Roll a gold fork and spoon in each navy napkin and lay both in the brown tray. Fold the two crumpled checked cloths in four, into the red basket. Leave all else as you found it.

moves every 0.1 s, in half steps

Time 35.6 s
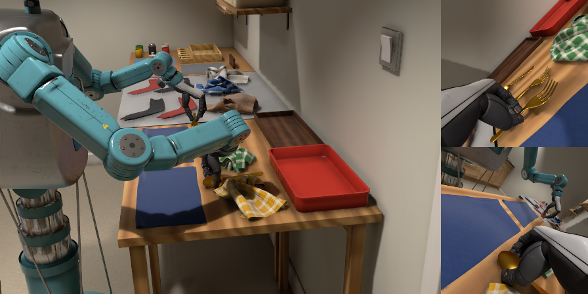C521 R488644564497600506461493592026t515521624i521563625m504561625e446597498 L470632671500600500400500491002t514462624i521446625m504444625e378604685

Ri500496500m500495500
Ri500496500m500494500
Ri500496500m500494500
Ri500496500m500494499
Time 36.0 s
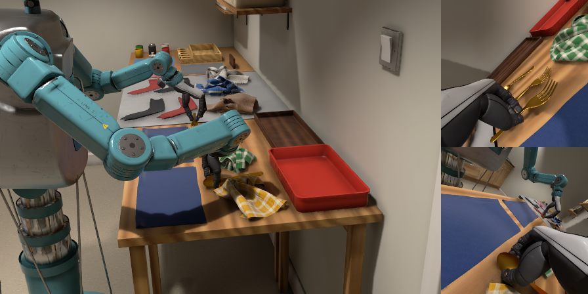C521 R488644564497600506461493592021t515521624i521559625m504555626e446597498 L470632671500600500400500491002t514462624i521446625m504444625e378604685

Ri500496500
Ri500495500
Ri500495500
Ri500495500m500499500 Lt502482493m501507497
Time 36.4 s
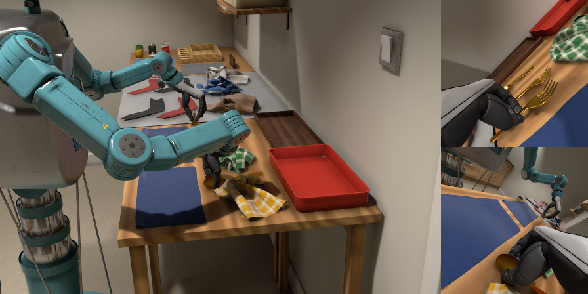C521 R488644564497600506461493592017t515521624i521553625m504551625e446597498 L470632671500600500400500491002t514462624i521446625m504444625e378604685

Rt501507499i500499499
Rt501511498i500498498m500498499
Rt501514498i500496498m500496499
hold
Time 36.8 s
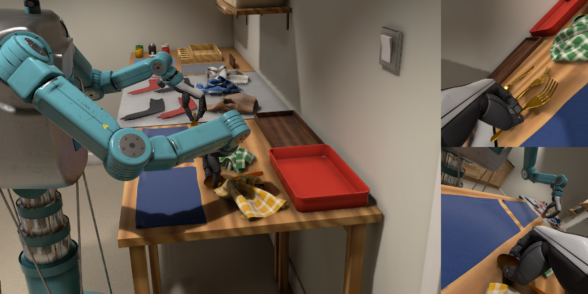C521 R488644564497600506461493592006t516529623i521550624m504550625e446597498 L470632671500600500400500491002t514462624i521446625m505444626e378604685

hold
Rt500505499i499496499m501496499
hold
hold
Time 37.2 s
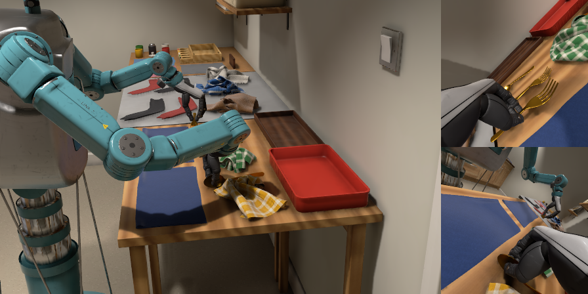C521 R488644564497600506461493592000t516533623i520548624m504547625e446597498 L470632671500600500400500491002t514462624i521446625m505444626e378604685

Rt500505499i500496499m500496499
Rt500506499
Rt501508498i500495498m500496498 Lt503482493
Rt501516495i499490495m501494496
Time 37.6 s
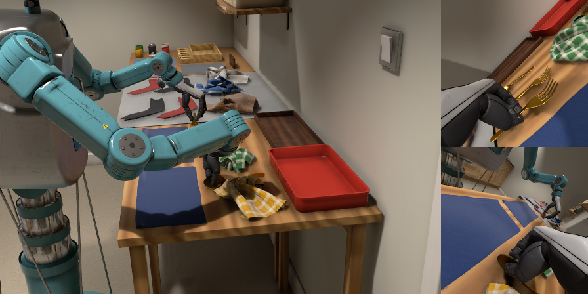C521 R488644564497600506461493592000t516533623i521547624m504546625e446597498 L470632671500600500400500491002t515462624i521446625m505444626e378604685

Rt502520493i499488494m501492495
Rt502520493i498488495
Rt502520493
Ri500487494
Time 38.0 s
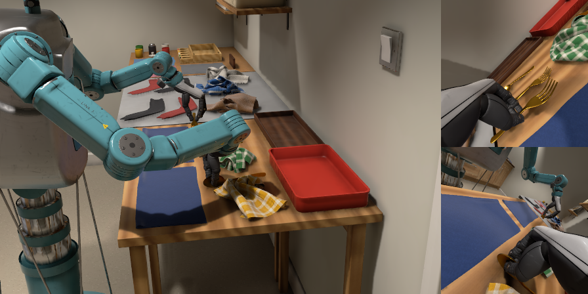C521 R488644564497600506461493592000t516534623i524546624m507546625e446596498 L470632671500600500400500491002t515462624i522446625m505444625e378604685

Ri496489495
hold
hold
R500492500t503520493i501488494
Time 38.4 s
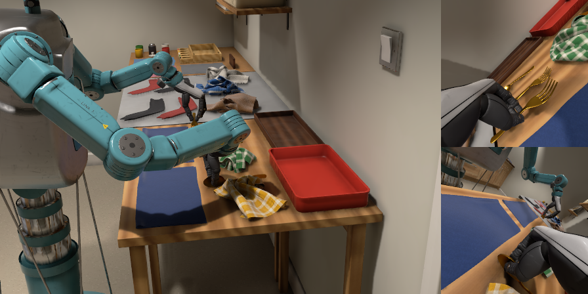C521 R488644564497600506461493592000t516534623i518546624m507545624e446597498 L470632671500600500400500491002t515462624i522446625m505444625e378604685

R500484498
R500478498
R500478500500502500500
R495480503498506500500
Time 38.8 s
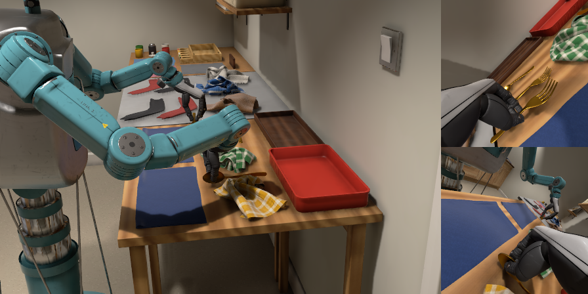C521 R488640564497600506462493592000t516534623i519546624m507545624e446596497 L470632671500600500400500491002t515462624i522446625m505444625e378604685

R491484502498510500500
R487486501498512500500
R485488501496514499500m498492496
R484488501496516497500
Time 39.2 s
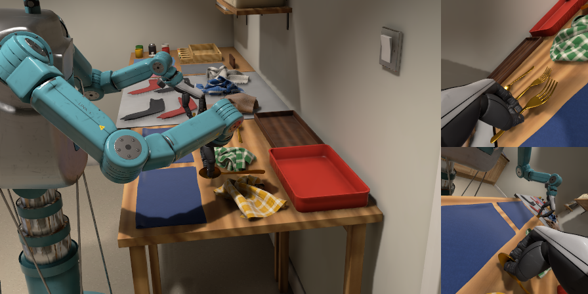C521 R486637564498600504470496595000t517534623i519547624m507545624e444596494 L470632671500600500400500491002t515462624i522446625m505444625e378604685

R484488501496516497500
R484488501496516499500i500486493m500495497
R485488503496516499500
R485488503496516499500
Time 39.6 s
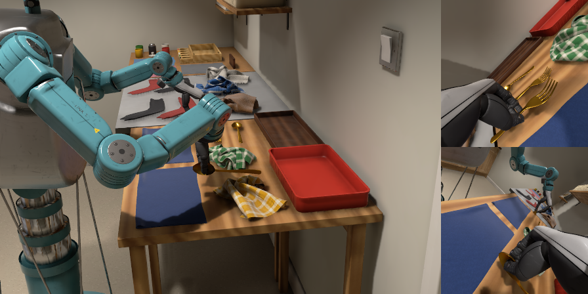C521 R482634564500600501482499598000t517535623i520547624m504545625e442597490 L470632671500600500400500491002t515462624i522446625m505444625e378604685

R483488503498514500500
R490492500498510500500
Rt500519493i499487494
R500500500500500500500
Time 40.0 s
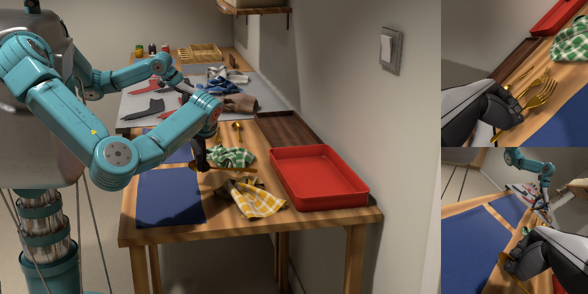C521 R480632564500600500489500599000t517535623i520547624m504545625e440597488 L470632671500600500400500491002t515462624i522446625m505444625e378604685

hold
R496500501500502500500i500484492m501495497
R473496505500512500500
R448490506500522500500t500515495i501486494m500496498
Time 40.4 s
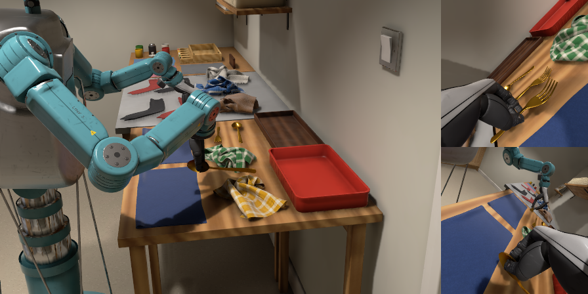C521 R478632565500600500493500600000t517535623i521547624m505546625e439598487 L470632671500600500400500491002t515462624i522446625m505444625e378604685

R435486507500526500500t500516494i499488495m500494497
R437488507500526500500t500518493i499487494m500493496
R441490510500526500500i500485493m500494497
R445492509500528500500t500519493i501484492
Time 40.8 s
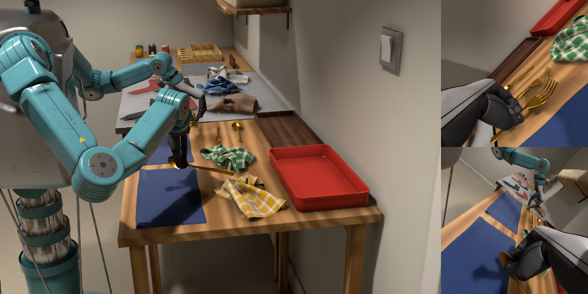C521 R464630567500600500512500599000t516535623i518547624m505545625e432601482 L470632671500600500400500491002t515462624i522446625m505444625e378604685

R462496508500530502500 Lt503482493
R480500506499530504500i499487494m501496498
R488502508497530504500i498489495
R488504508496530501500
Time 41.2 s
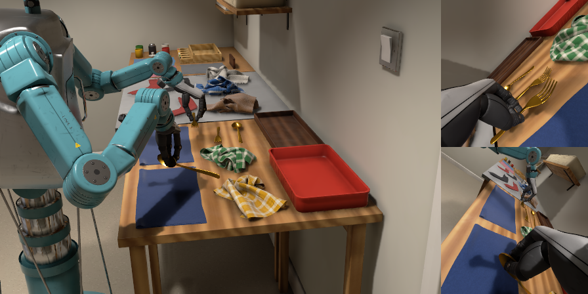C521 R458629568499600499534502594000t516535623i520548625m503546626e428605482 L470632671500600500400500491002t516462624i522446625m505445625e378604685

R488504508496532501500t500518493i499485493m502495497
R488502508498532502500
R489504506498530502500i499486493m501494496
R488504508498530502500i498488494m501492495
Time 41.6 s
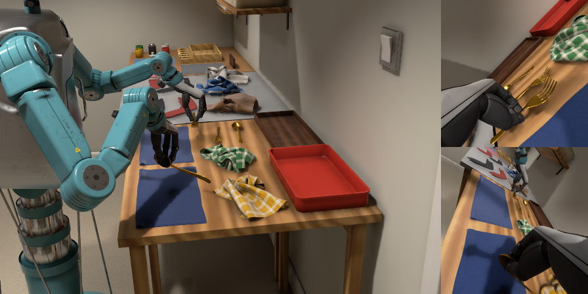C521 R456630570497600497555504583000t516535623i522547624m504547626e426609486 L470632671500600500400500491002t516462624i522446625m505445625e378604685

R488504508496530501500
R488504508496530501500
R488502508496530501500i499486493m498489493
R491502506497530504500t499515495i500488495
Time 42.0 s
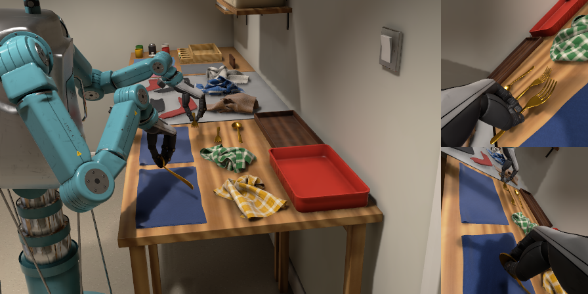C521 R454631571495600495571507570000t516535623i520547624m508546626e423613493 L470632671500600500400500491002t516462624i522446625m505445625e378604685

R493506505497530505500t499511496i500491496m498492495
R495508503494528509500m499494496
R497510504494528511500i502488495m499495497
R499510504493528513500i499493497m498493496
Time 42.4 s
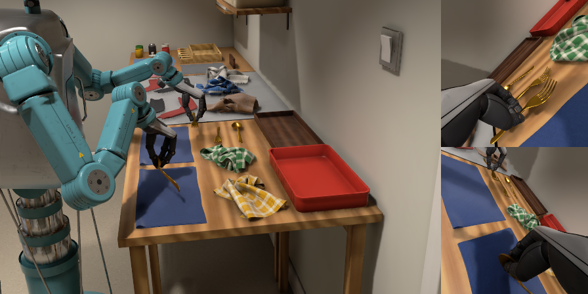C521 R452632572487599494585514550000t515534623i522546624m505546625e422616500 L470632671500600500400500491002t516462624i522446625m505445625e378604685

R499510504493526513500i498494497m500495497
R502508502493526513500t501513496m501497498
R500510502495528513500i499494497m501499499
R500510502495528513500m500496498e501502527
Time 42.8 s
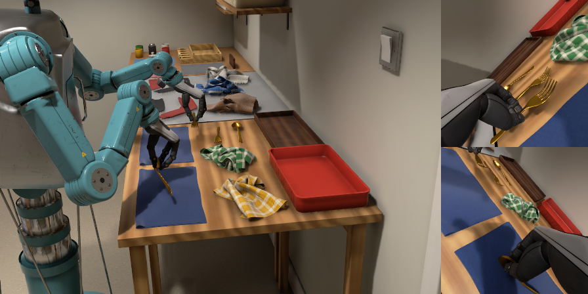C521 R451635573476597494592525531000t514534623i520545624m504547625e421617507 L470632671500600500400500491002t516462624i522446625m505445625e378604685

R500510502493526513500e520492514
R500508502493524513500e551472492
R500506500496516509500e546474485
Rt503515495i500493497
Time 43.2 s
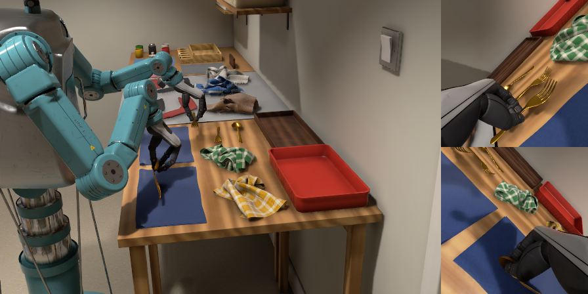C521 R451636573467594494593534515000t514533623i520545624m503546625e428613508 L470632671500600500400500491002t516462624i522446625m505445625e378603685

R500500500t503514496i500494498m501496498
hold
hold
R500504500500500498500
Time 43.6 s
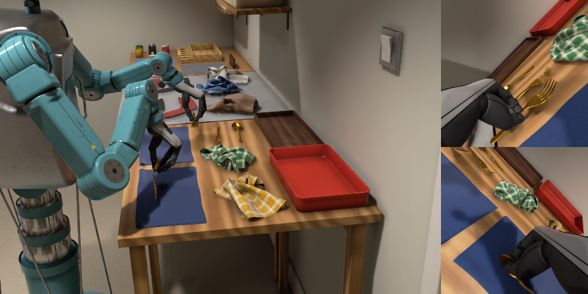C521 R451636573466594495593534514000t514535623i520547624m503547626e429613507 L470632671500600500400500491002t516462624i522446625m505445625e378604685

R498508500501502496500
R498512500501502494500
R498512500501500494500
R498512500501500496500
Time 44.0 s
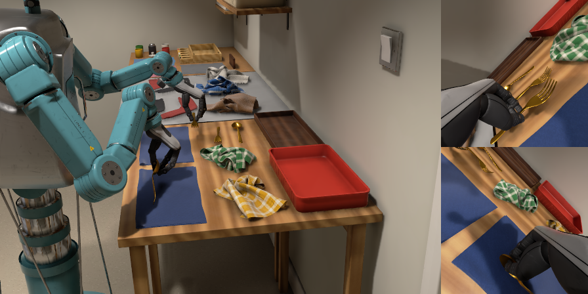C521 R451639573470595496594531514000t515535623i520547625m503547626e427614506 L470632671500600500400500491002t516462624i522446625m505445625e378604685

R498510500501502496500
R500510500501502494500
R498512500
R498512500501502496500
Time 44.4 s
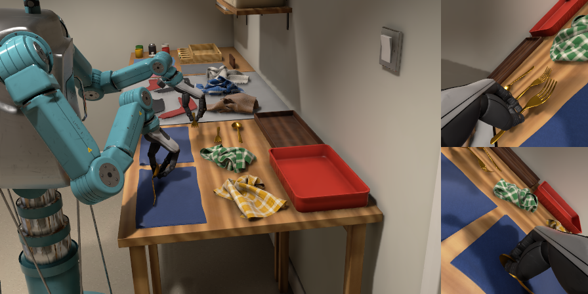C521 R451641573473596496595528513000t515535623i520547625m503547626e425615505 L470632671500600500400500491002t516462624i522446625m505445625e378604685

R500510500501502496500
R500504500t503511496i499491496m501495497
hold
hold
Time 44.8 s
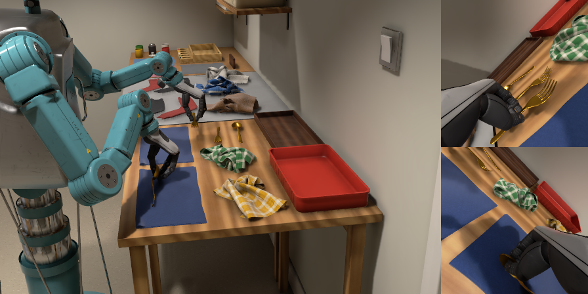C521 R451642573474597497596526512000t515535623i520547625m503546625e425615504 L470632671500600500400500491002t516462624i522446625m505445625e378604685

R498500500501500496500t501506498i500495498m501497498
R498500500502500492500t500501500i501500500m500500501
R498498500500500490500t500499500i501501500m500501500
R498498500500500490500t500499500i500501500m500502500
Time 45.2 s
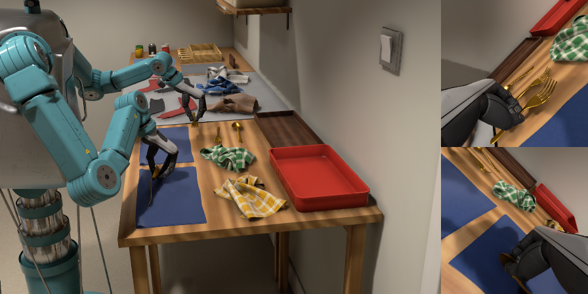C521 R450642573479598497597521513000t515534623i520549625m503547626e424615503 L470632671500600500400500491002t516462624i522446625m505445625e378604685

R498498500502500490500t500498500i500502500m500503500
R500498500502500490500t500498500i500502500m500503500
R498498500502498492500t500492500i500513500m499512500
R498500500500498492500t500486501i500520500m500519500
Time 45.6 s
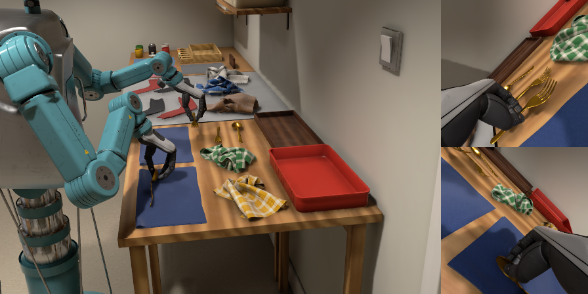C521 R450642573486599498598514513007t515530623i520553625m503552626e423615502 L470632671500600500400500491002t516462624i522446625m505445625e378604685

R498500500500500490500t500482501i500521500m500522500
R498498500502500490500t500485501i500518500m501515500
R498498500502500492500t500492500i501510500m501512499
R498500502502500492500t500498500
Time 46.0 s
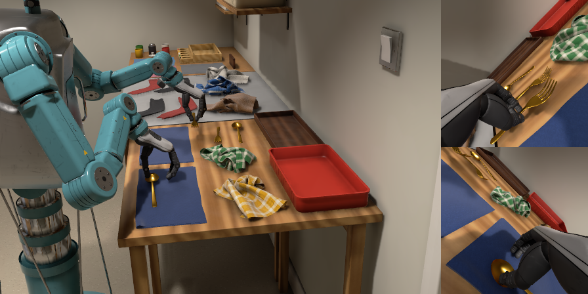C521 R450642573493600499599507513047t515513624i520576625m504573625e422615501 L470632671500600500400500491002t516462624i522446625m505445625e378604685

Rt500502500
R500500500t500503500m500501500
hold
Rt500502500
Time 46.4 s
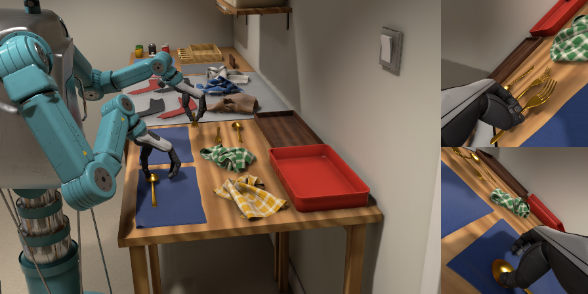C521 R450642573495600499599505514047t515515624i521577625m504577625e422616500 L470632671500600500400500491002t516462624i522446625m505445625e378604685

R500496500500500498500
R500472498499500494500
R501450496500500492500e520492510
R504448482501498494500e520488494
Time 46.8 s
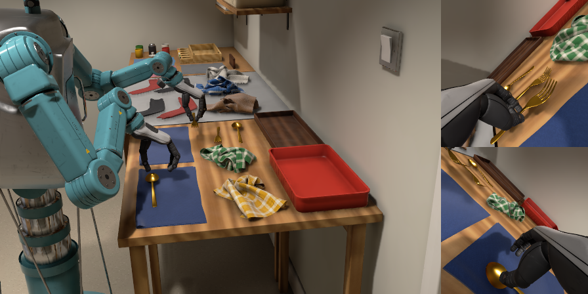C521 R450635572499600500599501514046t515516624i521577625m504577625e424615501 L470632671500600500400500491002t516462624i522446625m505445625e378604685

R505458464501496496500e514484470
R508468451500492498500
R512474443500490500500
R513478446500490500500
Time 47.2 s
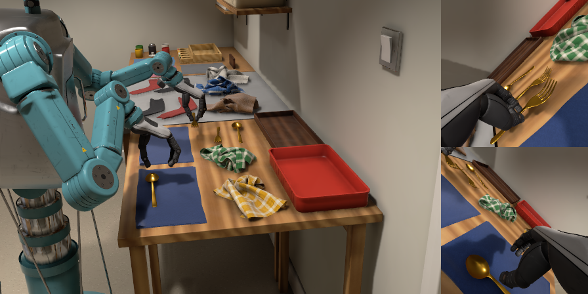C521 R453628561500600500598500520046t515516624i521577625m504577625e426611491 L470632671500600500400500491002t516462624i522446625m505445625e378604685

R509486467
R502496488498498500500
hold
hold
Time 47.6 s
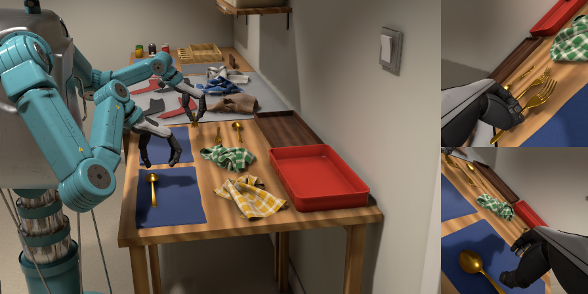C521 R453627558501600499598500521046t515516624i521577625m504577625e426609486 L470632671500600500400500491002t516462624i522446625m505445625e378604685

hold
R500498500 L500498500
R500490500e485500505 L500488500e500490500
R500474500e467496512 L500472500e498474500
R500460500e460486516 L498458500e498460498
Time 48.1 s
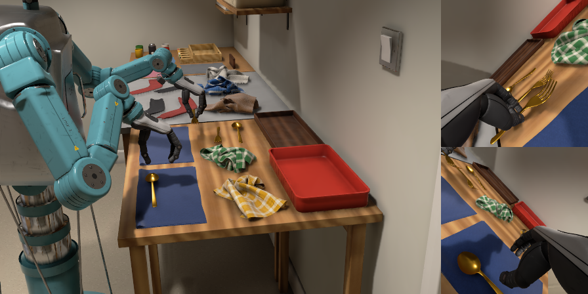C521 R453623558501600499598500522046t515516624i521577625m504577625e423608488 L470628671500600500400500491002t516462624i522446625m505445625e378601685

R500450500e463480521 L498450500t501482493i498513494m500506497e498454498
R500446500e469476522 L500446500500500500500e500452500
R500452500e472472517 L500452500e500454498
R500458500e473470513 L500458500e498456498
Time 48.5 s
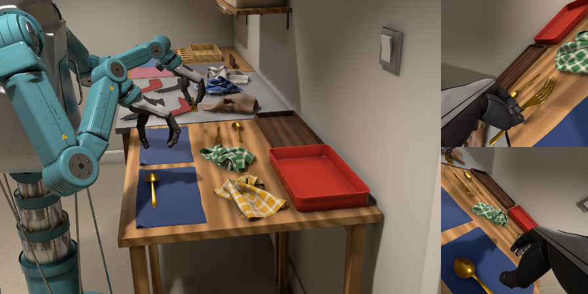C521 R453613558500600499598500521046t515516624i521577625m504577625e416603492 L470618671500600500400500491002t515462624i519446625m505445625e378591685

R500460500e473470513 L500460498e499456496
R500462500e470470514 L502462498i501512495e499458496
R500470500e465472513 L502470500e497460493
R500482502e462484515 L500484500e495472495
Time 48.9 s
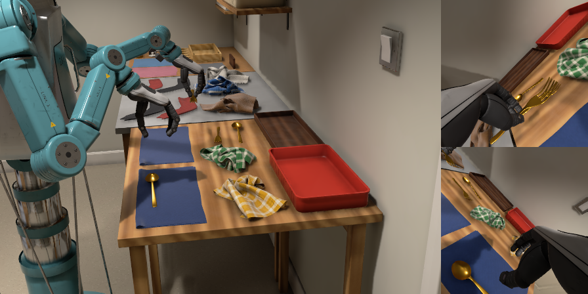C521 R453604558500600499598500522046t515516624i521577625m504577625e409597496 L470610671500600500400500491002t515462624i522446625m504445625e378581684

R500496500e475498511
Li498513494
hold
hold
